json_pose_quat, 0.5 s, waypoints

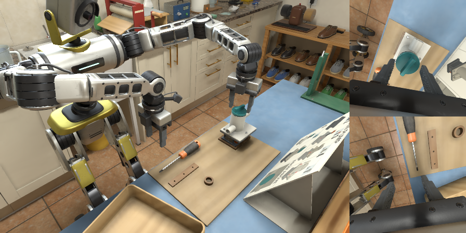R 379 61 941, 0 0 -100, 100 0 0, 60. L 489 380 971, 0 0 -100, 97 23 0, 58. Base. Camera 881 -318 1494, -59 55 -60, 69 73 -1
{"right": {"position": [0.379, 0.061, 0.941], "rotation": [0.001, 0.709, 0.706, -0.001], "gripper": 0.060}, "left": {"position": [0.489, 0.380, 0.971], "rotation": [0.002, 0.620, 0.785, -0.001], "gripper": 0.058}, "base": [0.000, 0.000, 0.000]}

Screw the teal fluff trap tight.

{"left": {"position": [0.489, 0.380, 0.970], "rotation": [-0.001, 0.141, 0.990, 0.001]}}
